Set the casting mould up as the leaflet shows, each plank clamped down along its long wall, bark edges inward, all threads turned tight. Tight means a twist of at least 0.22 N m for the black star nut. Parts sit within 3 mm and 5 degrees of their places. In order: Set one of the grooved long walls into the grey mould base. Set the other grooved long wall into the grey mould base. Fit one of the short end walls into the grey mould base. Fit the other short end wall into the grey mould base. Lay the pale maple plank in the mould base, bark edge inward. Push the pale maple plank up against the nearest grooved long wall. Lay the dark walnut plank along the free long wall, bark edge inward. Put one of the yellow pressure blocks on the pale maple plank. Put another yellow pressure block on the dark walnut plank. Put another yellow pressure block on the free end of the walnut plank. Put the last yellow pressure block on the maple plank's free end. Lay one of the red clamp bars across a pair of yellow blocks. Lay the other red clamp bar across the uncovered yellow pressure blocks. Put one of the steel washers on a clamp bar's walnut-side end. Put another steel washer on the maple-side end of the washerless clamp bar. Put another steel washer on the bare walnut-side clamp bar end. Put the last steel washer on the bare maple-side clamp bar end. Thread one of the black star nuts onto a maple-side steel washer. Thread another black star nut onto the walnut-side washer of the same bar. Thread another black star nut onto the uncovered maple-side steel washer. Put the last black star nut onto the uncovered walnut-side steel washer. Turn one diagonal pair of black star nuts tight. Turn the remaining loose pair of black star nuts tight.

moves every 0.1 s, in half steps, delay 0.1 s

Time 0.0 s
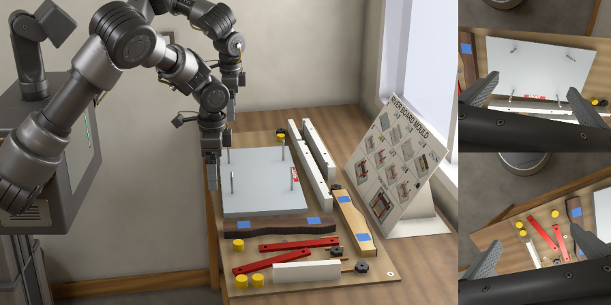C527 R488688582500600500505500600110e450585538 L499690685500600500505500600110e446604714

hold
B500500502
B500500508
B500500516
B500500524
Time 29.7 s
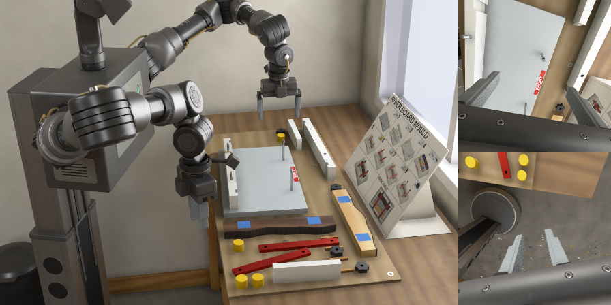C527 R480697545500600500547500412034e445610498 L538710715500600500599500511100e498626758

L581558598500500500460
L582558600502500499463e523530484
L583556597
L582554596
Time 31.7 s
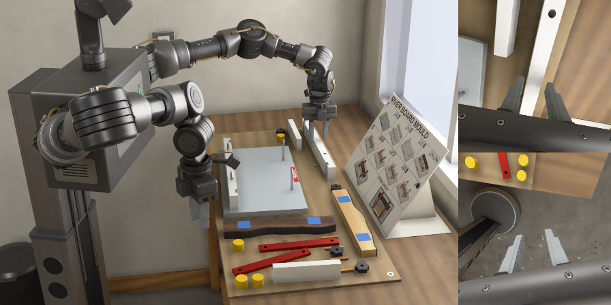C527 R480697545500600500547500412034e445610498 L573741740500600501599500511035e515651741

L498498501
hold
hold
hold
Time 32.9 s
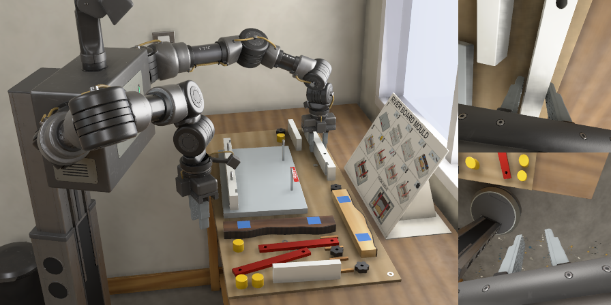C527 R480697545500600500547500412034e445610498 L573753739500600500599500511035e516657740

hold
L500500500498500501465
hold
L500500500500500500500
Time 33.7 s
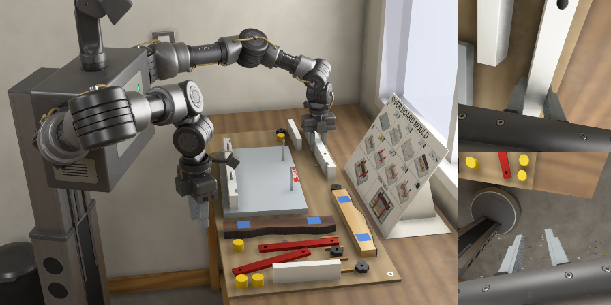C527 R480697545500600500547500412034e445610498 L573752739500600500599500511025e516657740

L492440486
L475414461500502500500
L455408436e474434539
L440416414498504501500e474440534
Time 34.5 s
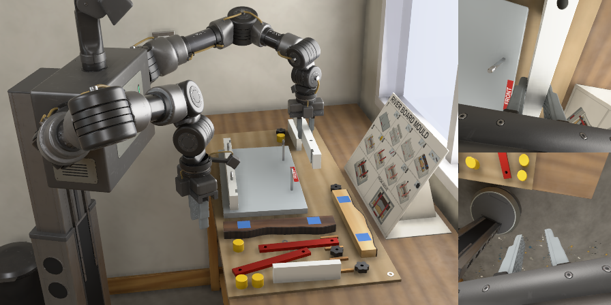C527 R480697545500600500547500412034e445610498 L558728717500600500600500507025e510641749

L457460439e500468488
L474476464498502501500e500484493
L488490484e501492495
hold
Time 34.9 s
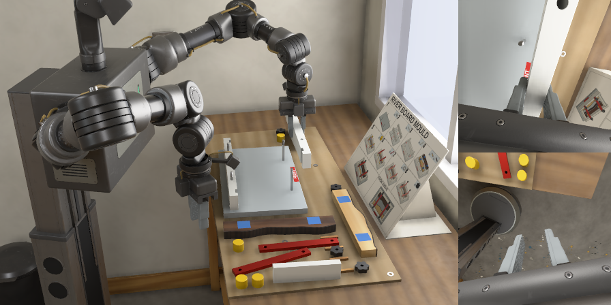C527 R480697545500600500547500412034e445610498 L551722706501600500600499506025e509635747

L500498500
hold
hold
hold
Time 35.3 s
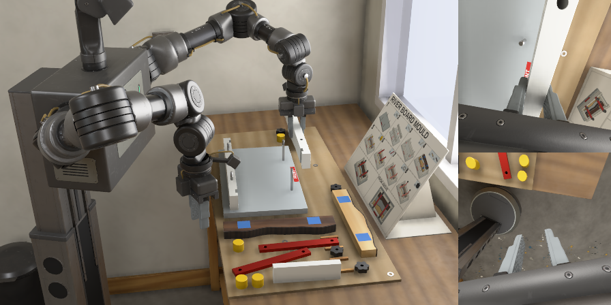C527 R480697545500600500547500412034e445610498 L550722706500600500600500505025e509634747

hold
L481498472
L463500445500502500500e510488478
L454508434e514484469
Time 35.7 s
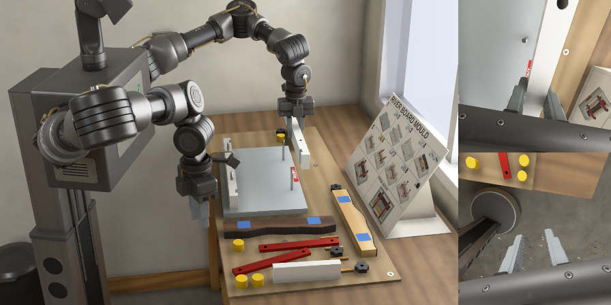C527 R480697545500600500547500412034e445610498 L550722705500600500600500506025e509634747

L459514443e513490471
L474516464
L490516487
L499514503
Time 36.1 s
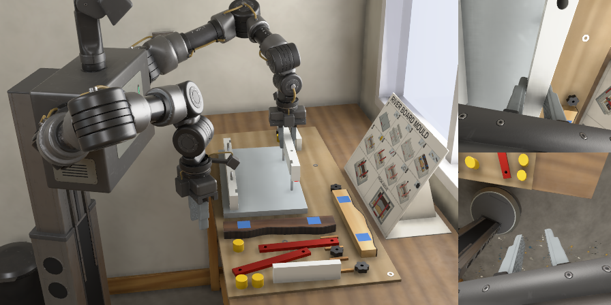C527 R480697545500600500547500412034e445610498 L542725693500600500600500504025e512633742

L499512503
L498510501
L499508498
hold
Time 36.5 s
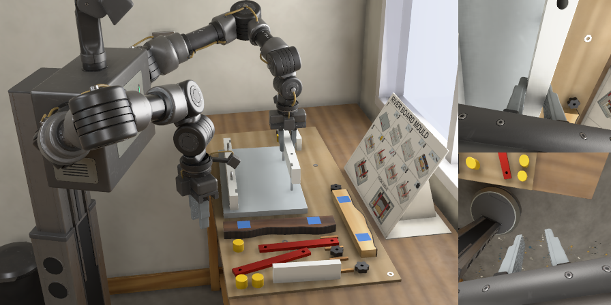C527 R480697546500600500547500412034e445610498 L542728694500600499600500505025e512635742

hold
hold
hold
L497496499
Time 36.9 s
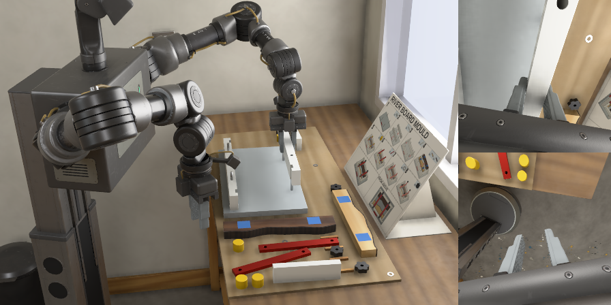C527 R480697545500600500547500412034e445610498 L542729694500600500600500505025e513635742

L497510499
L497534499501502502500
L498556501
L497568499
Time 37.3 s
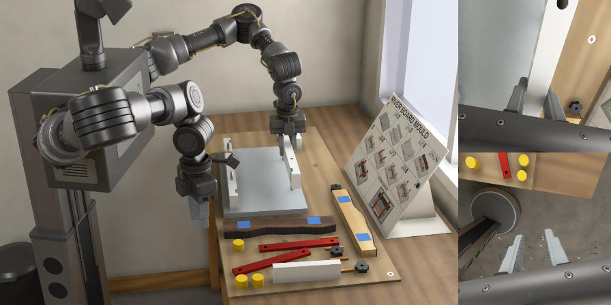C527 R480697545500600500547500412034e445610498 L542733694500600500600500505025e513637741

L497566499
L497554499e508530493
L497536499e507518491
L497516499e504510495
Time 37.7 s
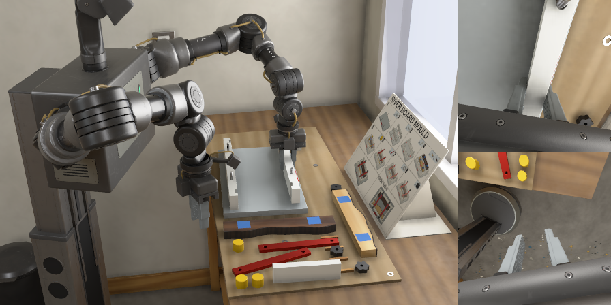C527 R480697545500600500547500412034e445610498 L542746694500600500600500504025e515645740

Le502502496
hold
hold
L497500499497500499510
L497500499497500499509
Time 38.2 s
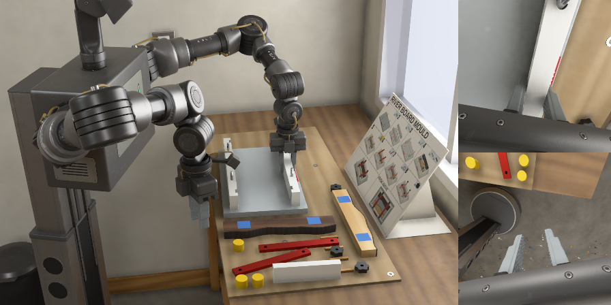C527 R480697545500600500547500412034e445610498 L542747694500600501600500505025e516646738

hold
hold
hold
hold
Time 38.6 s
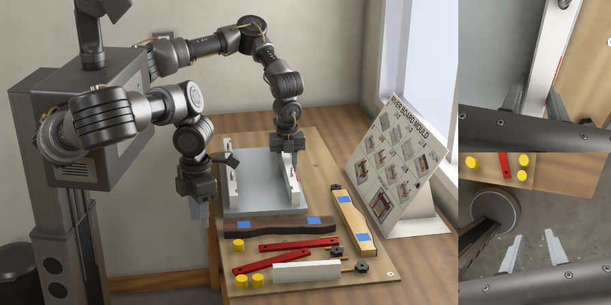C527 R480697545500600500547500412034e445610498 L542747694500600500600500505034e516646739

L500468500
L500436504
L505412527
L505416560501500502495e465450544
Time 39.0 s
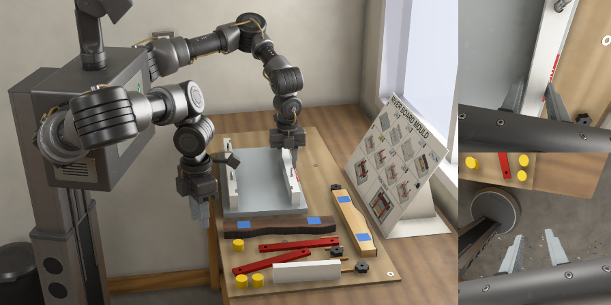C527 R480697545500600500547500412034e445610498 L542742694500600500600500505034e515643741

L512436595501498502500e453462562
L515458619e447478571
L516478633500498500500e445496572
L515488635500498500500e446502566
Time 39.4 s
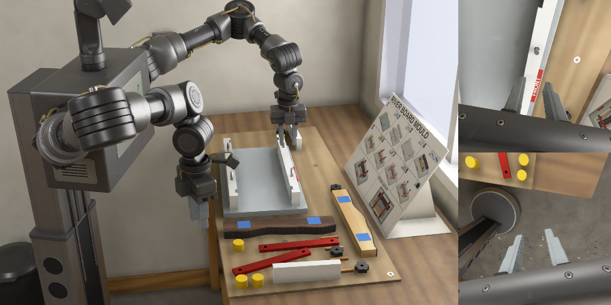C527 R480697545500600500547500412034e445610498 L544728710500600500600500505029e506636752

L515492635e452506556
L517492634502496499500
L517492631
L517492634
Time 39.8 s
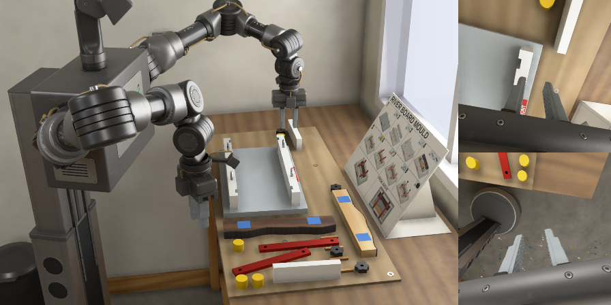C527 R480697545500600500547500412034e445610498 L547726736500600499600500507029e496637764

L517492634500498500500
L517492631500496500500e492500507
L514494610
L512494583
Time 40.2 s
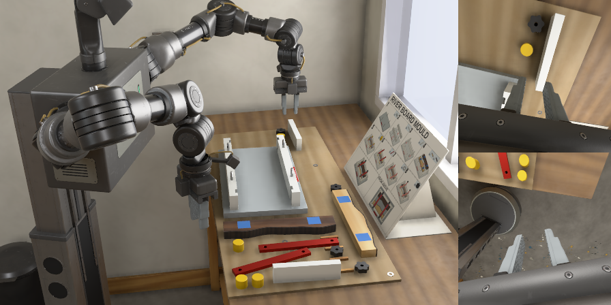C527 R480697545500600500547500412034e445610498 L550725763500600498600501509029e492638768

L507496547
hold
hold
hold
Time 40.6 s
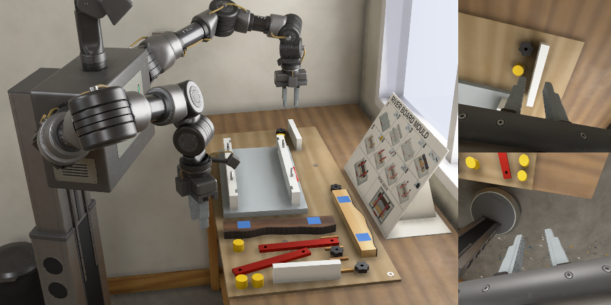C527 R480697545500600500547500412034e445610498 L552724774500600499600500509029e493639767

hold
hold
L502500499
hold
hold
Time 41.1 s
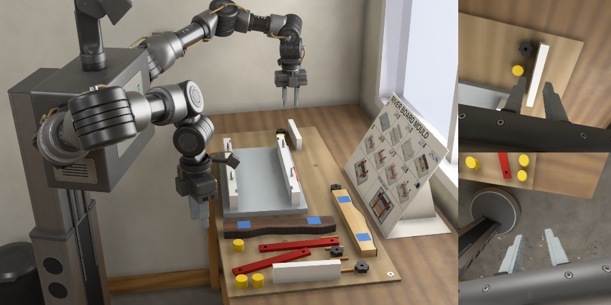C527 R480697545500600500547500412034e445610498 L552724774500600499600500509029e493639767

hold
L503520489
L508542479503500501500e510528497
L514564469
L516572465500498500500
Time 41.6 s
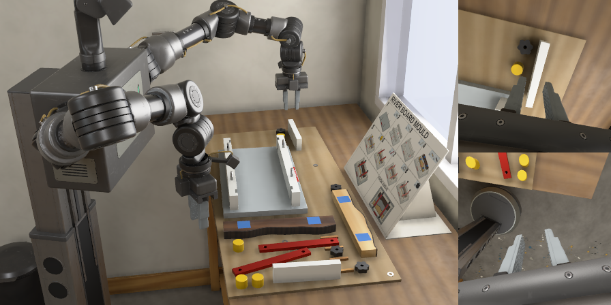C527 R480697545500600500547500412034e445610498 L552728772500600500600500509029e494641767

L512568472
L505554485e510536494
L501530495
L500512500
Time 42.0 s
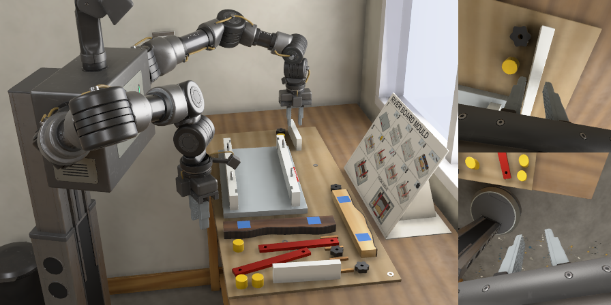C527 R480697545500600500547500412034e445610498 L555741767499600500599501510029e498648764

hold
hold
hold
L499520498
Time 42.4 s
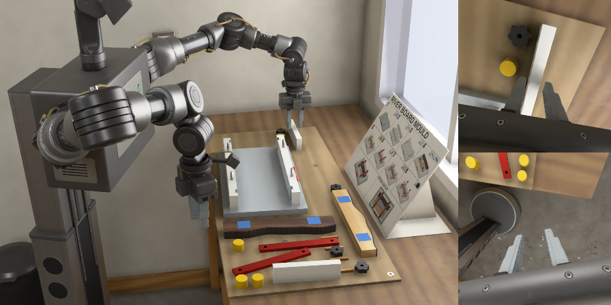C527 R480697545500600500547500412034e445610498 L555742767500600500599500510029e498650764

L500540500
L500546500e508534498
L500538500
L498522501
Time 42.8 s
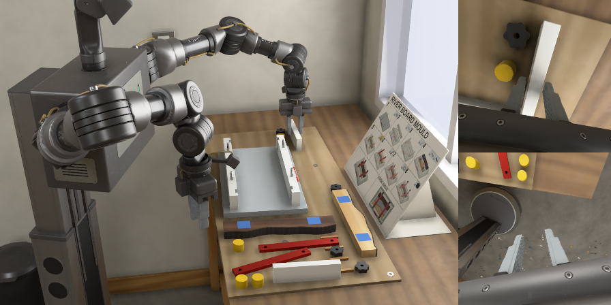C527 R480697545500600500547500412034e445610498 L555748767500600500599500510029e499653763

hold
hold
hold
hold
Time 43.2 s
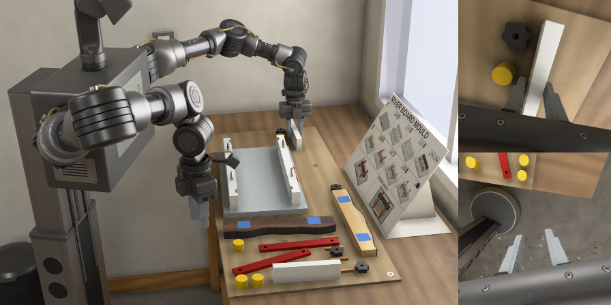C527 R480697545500600500547500412034e445610498 L555751767500600500599500510029e499655763

hold
hold
hold
L498500501
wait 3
L500500500500500500471
hold
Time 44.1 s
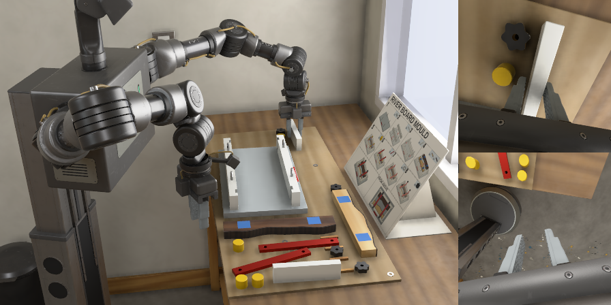C527 R480697545500600500547500412034e445610498 L555751767500600500599500510029e499655763

hold
hold
hold
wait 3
L500476500
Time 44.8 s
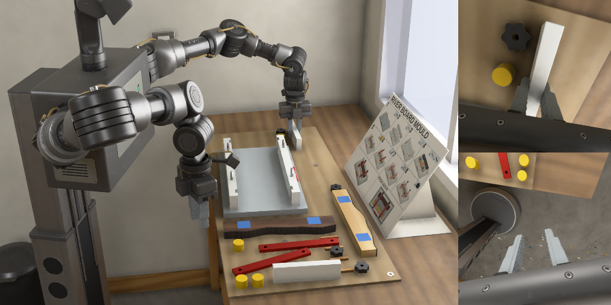C527 R480697545500600500547500412034e445610498 L555751767500600500599500510018e499656763

L500454500
L500440500
L499444498
L499464498
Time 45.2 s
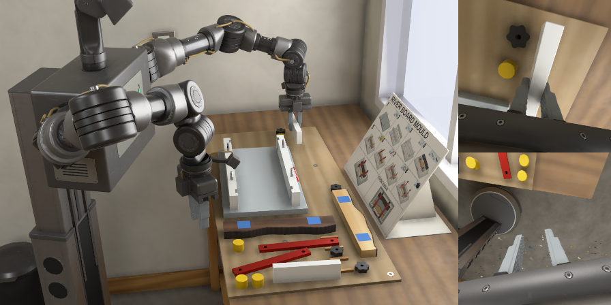C527 R480697545500600500547500412034e445610498 L555744767500600500599500510018e498652764

hold
L500498500
hold
hold
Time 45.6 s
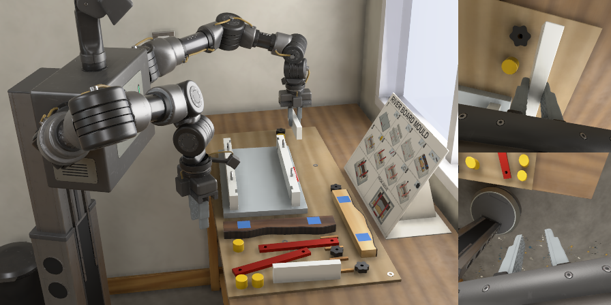C527 R480697545500600500547500412034e445610498 L555740767500600500599500510018e497650765

B500500505
B500500520
L498498501 B500500538
R500498504 L497502506 B500500548
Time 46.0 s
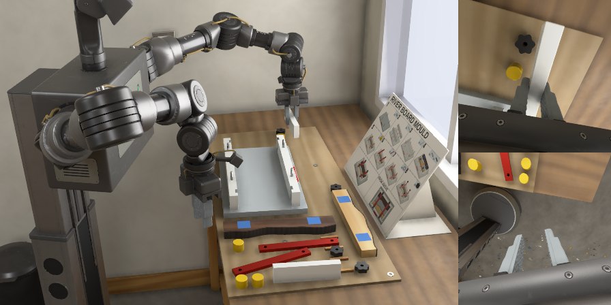C527 R483697548500600500550500413034e448610499 L550739772500600500599500514018e495650767

R501498506 B500500546
B500500532
B500500514
R498502492 L503492489
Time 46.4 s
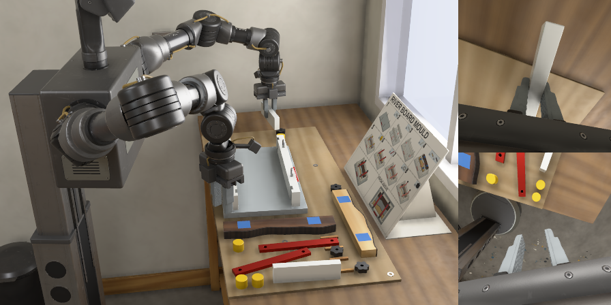C527 R493697560500600499560499420034e465610507 L533741790500600499597500525018e477650778

B500500500
B500500503
R499498503 B500500507
B500500509
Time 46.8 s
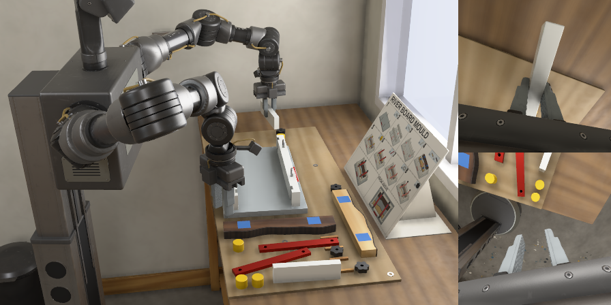C527 R494697559500600500560500420034e466610507 L533739789500600500597500525018e477650778

B500500510
B500500511
B500500512
B500500513
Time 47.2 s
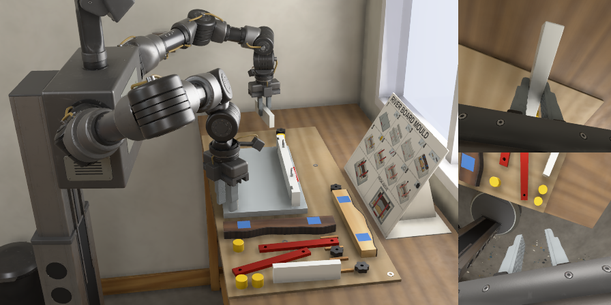C527 R496697562500600500563500422034e469610509 L528740793500600500596500528018e473650781

B500500515
L499500503 B500500516
B500500516
B500500517
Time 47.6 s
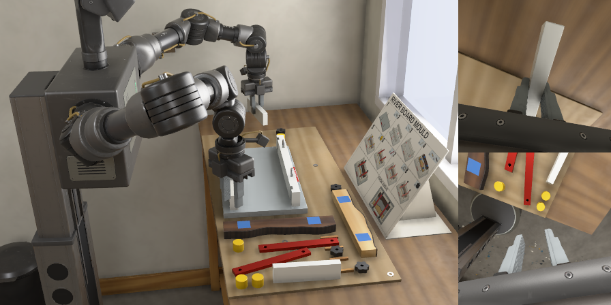C527 R499697567500600500566500425034e475610512 L521740799500600500594500533018e466650784

B500500517
B500500518
B500500518
B500500519
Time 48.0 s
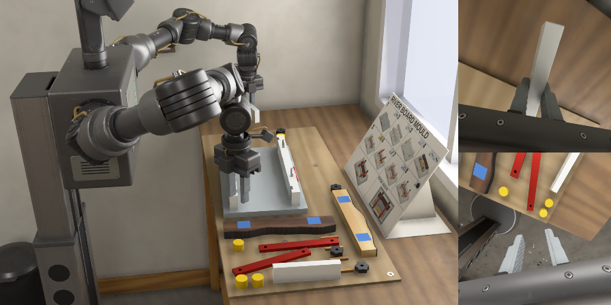C527 R502697571500600500569500428034e481610516 L514740804500600500593500537018e459650787

B500500518
B500500517
B500500517
B500500516
